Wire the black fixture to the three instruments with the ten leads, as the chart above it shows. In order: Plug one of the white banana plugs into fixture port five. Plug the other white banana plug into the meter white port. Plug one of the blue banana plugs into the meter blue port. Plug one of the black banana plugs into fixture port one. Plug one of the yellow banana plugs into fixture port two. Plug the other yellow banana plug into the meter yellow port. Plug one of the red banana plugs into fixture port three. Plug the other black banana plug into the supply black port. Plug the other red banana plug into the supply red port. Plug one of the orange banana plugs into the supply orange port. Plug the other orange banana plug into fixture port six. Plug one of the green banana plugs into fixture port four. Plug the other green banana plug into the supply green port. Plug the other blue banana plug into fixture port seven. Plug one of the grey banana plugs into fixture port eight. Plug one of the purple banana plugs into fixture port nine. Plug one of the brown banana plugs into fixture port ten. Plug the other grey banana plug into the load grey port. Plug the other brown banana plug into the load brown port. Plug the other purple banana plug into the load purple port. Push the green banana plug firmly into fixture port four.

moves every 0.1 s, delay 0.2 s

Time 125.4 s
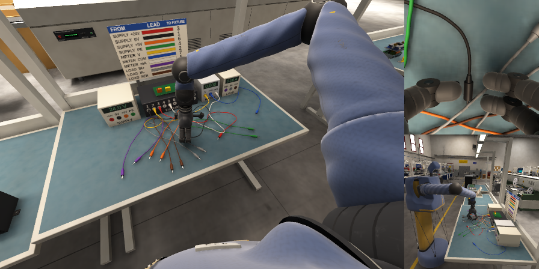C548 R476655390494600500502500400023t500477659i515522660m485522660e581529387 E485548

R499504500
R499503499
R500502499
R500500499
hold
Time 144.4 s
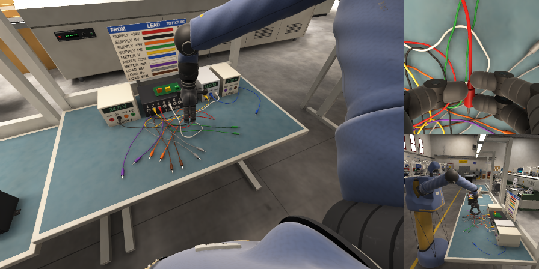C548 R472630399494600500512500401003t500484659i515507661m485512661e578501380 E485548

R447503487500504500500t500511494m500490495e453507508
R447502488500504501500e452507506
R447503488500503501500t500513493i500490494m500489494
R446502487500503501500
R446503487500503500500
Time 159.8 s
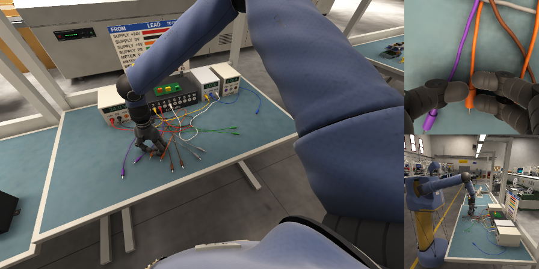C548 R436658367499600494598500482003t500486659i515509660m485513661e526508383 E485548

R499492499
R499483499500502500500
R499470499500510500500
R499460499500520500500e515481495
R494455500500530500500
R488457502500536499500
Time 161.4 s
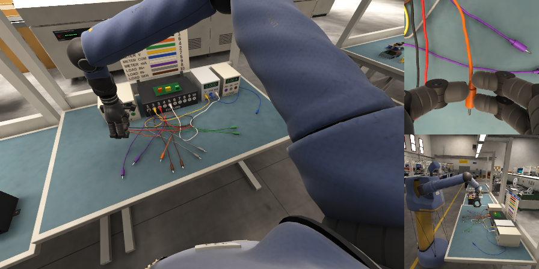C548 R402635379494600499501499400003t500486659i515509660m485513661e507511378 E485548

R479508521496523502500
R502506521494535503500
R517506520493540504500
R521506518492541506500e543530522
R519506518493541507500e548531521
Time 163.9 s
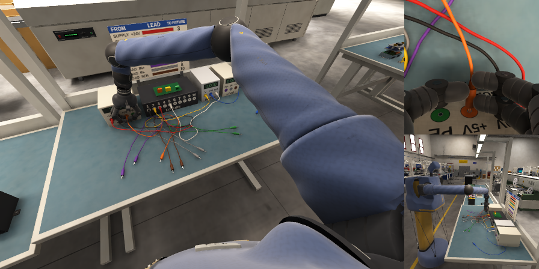C548 R394647414474596496412474460003t500486659i515509661m485513661e519542388 E485548

R495499510e490498497
Re493500498
hold
R498499504
R499498501
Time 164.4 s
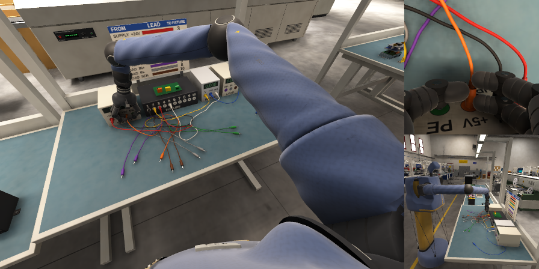C548 R392647416474596495412474459003t500486659i515509661m485513661e516541388 E485548

R499498500
hold
hold
R500498498
hold
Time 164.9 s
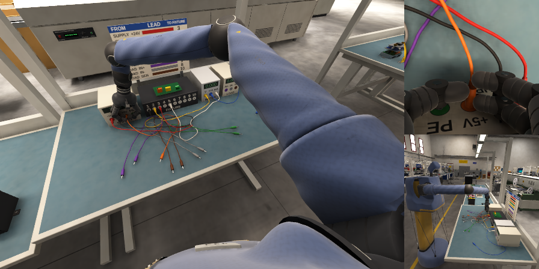C548 R393647415474596496412474460003t500486659i515509661m485513661e518541388 E485548

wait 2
Rt500517488i500487491
Rt500509494i500495495m500491495
Rt500497499i500507498m500503498
Rt500491501i500512499m500509499
Rt500490501i500513500m500510499
Rt500493500i500508501m500507500
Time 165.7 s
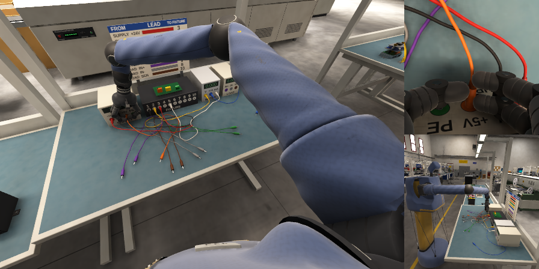C548 R393647415474596496412474460009t500483658i515514659m485515659e518541387 E485548

Ri500503501
Rt500500499
R500497498
R504491496m500500501
R510483492500497500500
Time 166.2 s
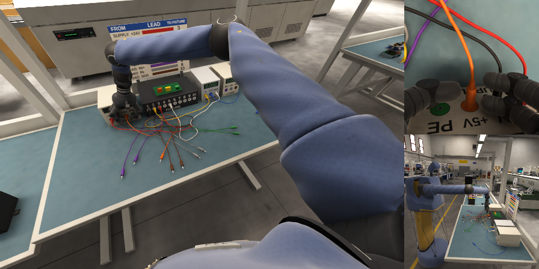C548 R393646415474596496412474460023t500477658i515522660m485522659e519541387 E485548

R519475485501489499500
R527473477501478498500m500499500
R533479470501468497500
R535488466502461496500e511470497
R534495467503458496500
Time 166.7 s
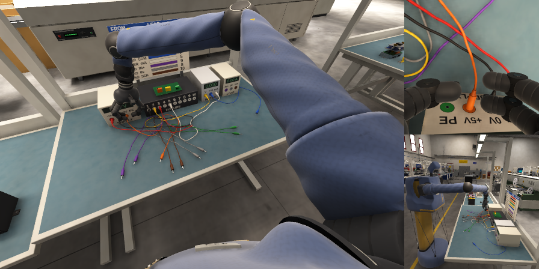C548 R404636406477597491427477435023t500477658i515522660m485522660e528531388 E485548

R531497468503457497500
R530499469503456497500
R530499471503456497500e500473493
R529499470503456498500e501471492
R529499470504457499500
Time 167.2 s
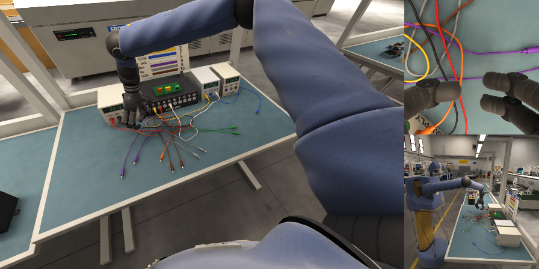C548 R422635389491599486494486401022t500477658i515522660m485521660e533515386 E485548

R529499470504457500500
R530499470503457501500
R531500469503457502500e513479494
R531505469502458502500e514482495
R531515469502459503500e512491497
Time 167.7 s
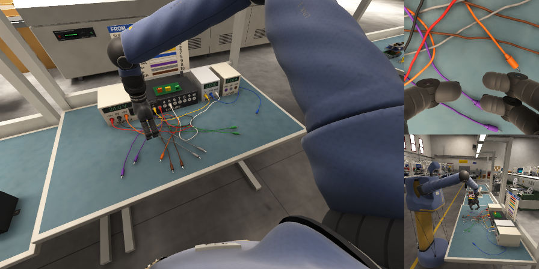C548 R438635374499600491567494426022t500477658i515522660m485521660e538502382 E485548

R527526473501462503500
R517532482501469502500
R508531491500478502500
R502524495500488501500
R501514498
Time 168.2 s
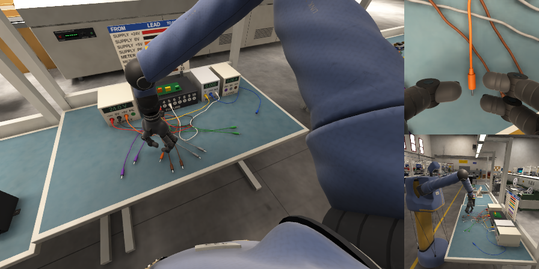C548 R450649363499600494598500479022t500477658i515522660m485521660e540503383 E485548

R499505499
R499500499500500500500
hold
hold
R499504498
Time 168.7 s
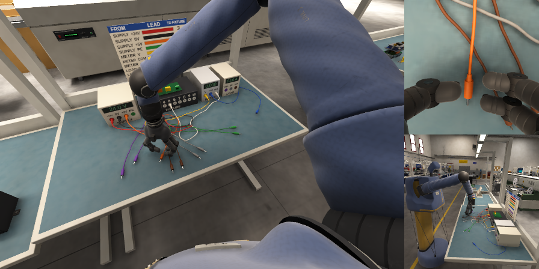C548 R450653363499600493599500483022t500477658i515522660m485521660e540505384 E485548

R498509497
R498511498501500500500
R498510499
R499505499e497503501
R500501498
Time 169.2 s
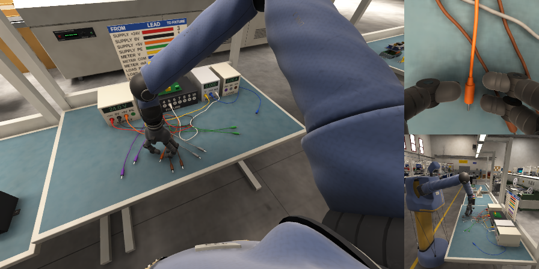C548 R449657363499600494599500483022t500477658i515522660m485521660e538509385 E485548

hold
hold
Rt500504501i500496500m500496500
Rt500505501i500495500m500495500
R499499500i500495500m500495500
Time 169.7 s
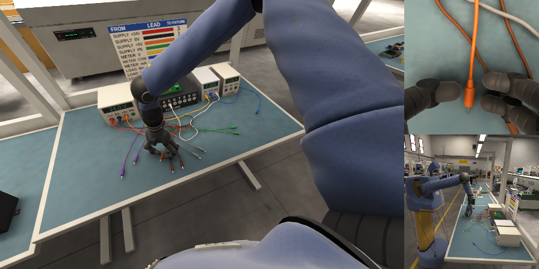C548 R449658362499600494599500483019t500479659i515520660m485520660e537509385 E485548

Rt500504500i500495500m500495500
Rt500503500i500495500m500495500
Rt500504500i500495500m500495500
Rt500504500i500495500m500495500
Rt500504500i500495500m500495500
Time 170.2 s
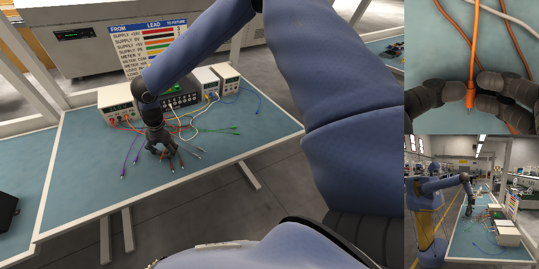C548 R449658363499600494599500483007t500484659i515514660m485513660e537509385 E485548

Rt500499499i500495500m500500499
Ri500495500
Rt500508495i500495496m500493496
Rt500515492i500491494m500488494
Rt500520488i500487490m500483491
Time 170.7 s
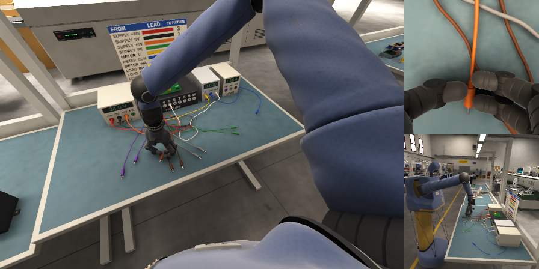C548 R449658363499600494599500483004t500484659i515508661m485512660e537509385 E485548

hold
hold
Ri500486490
hold
hold
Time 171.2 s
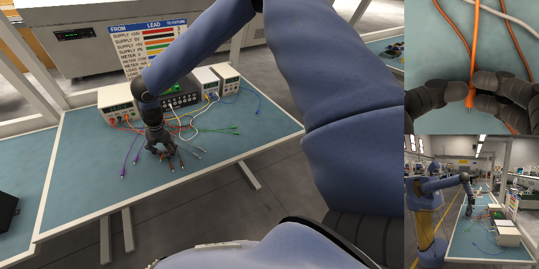C548 R449658363499600494598500483003t500485659i515509661m485513661e538508385 E485548

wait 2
R500492499
R500482499500501499500
R500466499500509499500
R499455501500518498500
R502449510499528497500e519476492
R505452519498536496500e523480493
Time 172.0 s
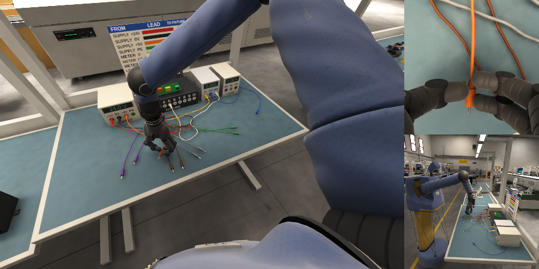C548 R450645363499600494595499470003t500485659i515509661m485513661e542501382 E485548

R509464532497541496500e527492498
R512478541497543496500e528505503
R513490546497544497500e528515506
R513497545496544498500e527520507
R513499543496543498500
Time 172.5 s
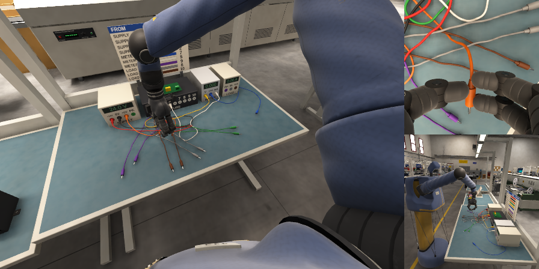C548 R455629381499599489549491414003t500485659i515509661m485513661e556498382 E485548

R514499542496544499500
R514499542497544500500
R514500543497544500500e529525505
R513503545496543501500e526525504
R511508546497543502500e525528504
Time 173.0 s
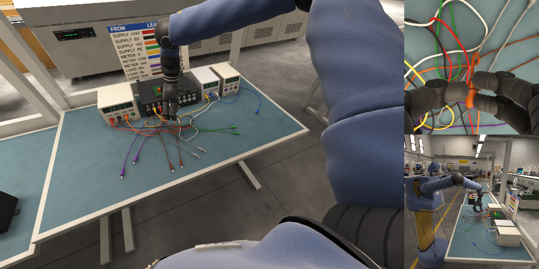C548 R463629407487598485464481409003t500485659i515509661m485513661e572510384 E485548

R506518546498542503500e521534505
R501525543498539503500
R496530535499532503500
R493529526500524502500
R493522515501514501500
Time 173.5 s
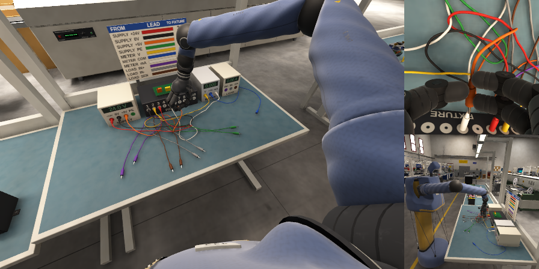C548 R465639428476597491417475450003t500485659i515509661m485513661e580527387 E485548

R494514508501506501500
R496506502
hold
hold
R499498499
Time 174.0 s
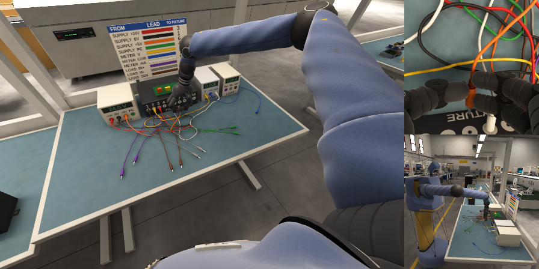C548 R463647433473596495412474461003t500485659i515509661m485513661e579533388 E485548

R499498499501500500500
hold
R498498502501500500500
R495497507503500500500
R492497510503500501500e493498501
R492498511e489499502
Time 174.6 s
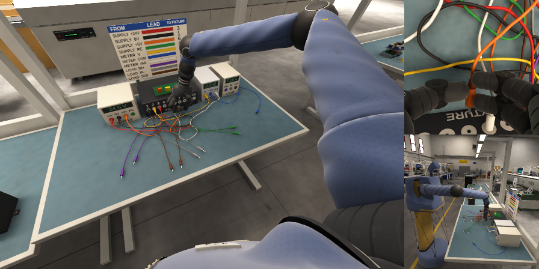C548 R462646435473596497412474461003t500485659i515509661m485513661e579533388 E485548

R493498511501500500500e489501502
R495499510e490503502
R496499509e491504502
R496498508
R495499507
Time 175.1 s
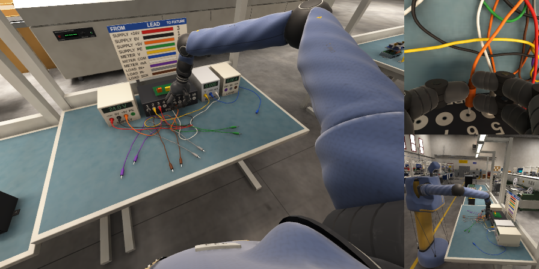C548 R459646441473596498412474460003t500485659i515509661m485513661e574532389 E485548

R495499508
R495499509
R494498511
R494498510
hold
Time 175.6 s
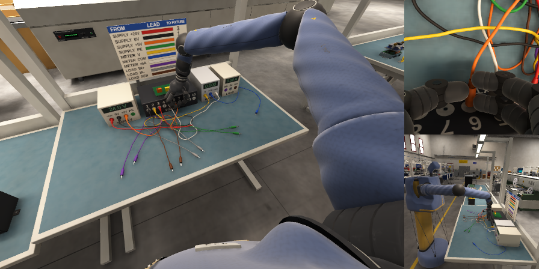C548 R457646445473596498412474460003t500485659i515509661m485513661e570533390 E485548

R498498504
R499498501
R500498499
hold
hold
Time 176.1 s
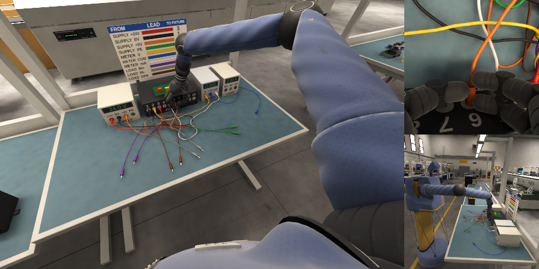C548 R457646445473596499412474460003t500485660i515509661m485512661e571534390 E485548

R499498498
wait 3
Rt500520487i500485491m500482490
Rt500515489i500490492m500487492
R500498498t500504496i500501497m500498496
Rt500493500i500510499m500507499
Rt500491501i500512500m500509499
Rt500490501i500511501m500510500
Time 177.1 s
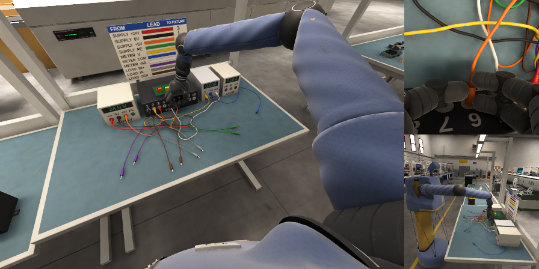C548 R458646444473596499412474460004t500485659i515510659m485513660e571533389 E485548

Rt500496500m500505501
Rt500499499i500502501
Rt500501499
R502493497
R506486494500501500500i500499500
